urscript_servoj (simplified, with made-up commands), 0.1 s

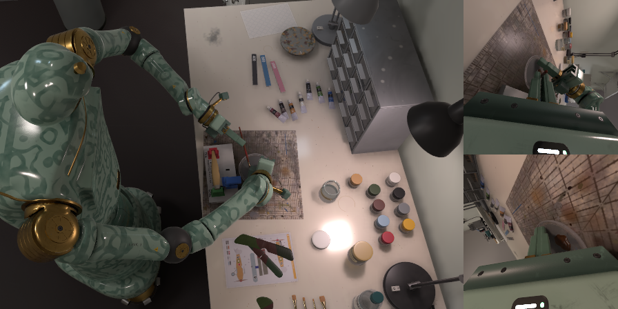R joints 58 2 -58 49 86 -50 -123, 612 79 18, 27 69 -67, -24 -63 -74, 0. L joints 30 46 -53 111 15 -33 117, 527 141 68, 75 -48 -45, 13 -56 82, 4. Torso joints 286. Base. Camera 422 -522 1354, 5 43 -90, 100 -6 3
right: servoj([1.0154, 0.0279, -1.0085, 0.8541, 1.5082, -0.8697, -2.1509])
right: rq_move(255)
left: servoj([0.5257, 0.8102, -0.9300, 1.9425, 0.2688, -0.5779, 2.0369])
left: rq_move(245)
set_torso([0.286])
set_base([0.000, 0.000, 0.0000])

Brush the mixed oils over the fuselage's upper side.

right: servoj([1.0161, 0.0147, -1.0110, 0.8246, 1.5103, -0.8725, -2.1623])
left: servoj([0.6159, 0.7529, -0.9776, 1.8600, 0.3216, -0.5841, 2.0086])
left: rq_move(255)
